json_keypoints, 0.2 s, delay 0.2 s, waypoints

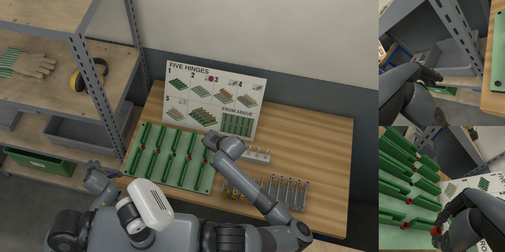R 525 -155 130, 21 -11 -97, 59 81 4, 5, tips 16 30 123, 24 57 125, 6 44 65, -13 41 58. L 385 294 56, 0 0 -100, -82 -57 0, 96, tips 17 13 122, 29 -106 123, 6 -107 125, -18 -107 121. Base. Camera -193 -179 1537, 50 8 -86, 11 -99 -3
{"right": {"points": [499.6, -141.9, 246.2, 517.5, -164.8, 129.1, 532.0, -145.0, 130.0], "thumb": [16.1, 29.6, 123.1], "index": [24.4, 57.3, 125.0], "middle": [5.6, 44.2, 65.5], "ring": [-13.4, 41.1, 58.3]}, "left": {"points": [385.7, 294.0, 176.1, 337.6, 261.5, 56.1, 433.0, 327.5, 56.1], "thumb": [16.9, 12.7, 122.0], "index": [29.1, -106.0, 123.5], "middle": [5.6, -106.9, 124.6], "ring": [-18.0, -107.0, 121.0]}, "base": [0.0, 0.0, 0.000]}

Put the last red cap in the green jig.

{"right": {"points": [506.9, -53.3, 216.1, 529.8, -69.4, 99.0, 538.3, -51.3, 99.9], "thumb": [17.7, 36.4, 121.6], "index": [24.5, 50.7, 122.9], "middle": [5.6, 44.2, 65.4], "ring": [-13.3, 41.2, 58.3]}, "left": {"points": [385.7, 294.0, 176.1, 337.7, 261.4, 56.2, 433.1, 327.4, 56.1]}, "base": [0.1, 0.0, 0.000]}
